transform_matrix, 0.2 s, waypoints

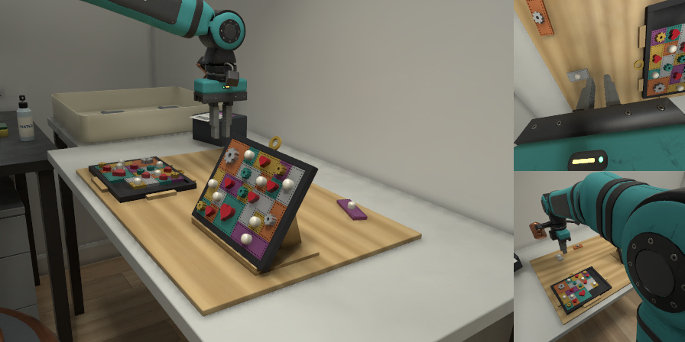R 652 -181 98, 0 0 -100, -98 20 0, 18. Camera -31 -959 354, 68 66 -32, 70 -71 3
matrix: -0.199 -0.980 -0.001 0.652 -0.980 0.199 -0.002 -0.181 0.002 0.001 -1.000 0.098; gripper: 0.018

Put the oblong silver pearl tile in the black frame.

matrix: -0.198 -0.980 0.006 0.699 -0.980 0.198 -0.002 -0.183 0.001 -0.007 -1.000 0.081
